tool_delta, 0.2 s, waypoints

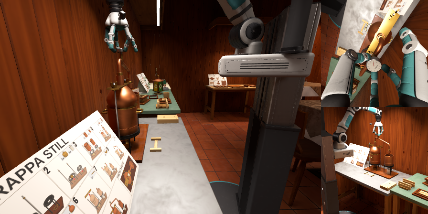R -193 -86 746, 3 100 2, -90 1 43, 39, tips 0 -29 146, 90 -29 144, 16 22 147, -16 22 147, -90 -29 145. Base. Camera 425, 0 26 96, 100 2 0

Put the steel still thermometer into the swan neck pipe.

R499500491500500500506t500497500i509497495m503504500r498503500l491497495 B500500500
